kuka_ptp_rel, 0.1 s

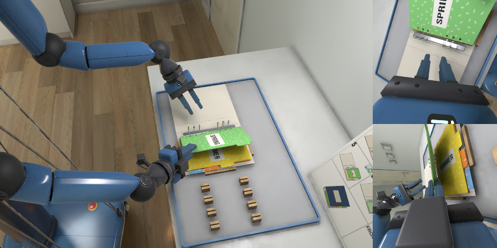R joints -16 13 51 91 -37 -39, 573 61 81, 54 77 -34, 13 -48 -87, 5. L joints 13 7 78 28 -61 88, 579 234 78, 50 -31 -81, -84 -39 -37, 26. Torso joints 830. Camera 602 -488 888, -5 63 -78, 100 4 -3

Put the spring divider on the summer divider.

R: PTP_REL {A1 -0.03, A2 0.02, A3 -0.10, A4 0.13, A5 0.02, A6 -0.14}
R: GRIP(0.0)
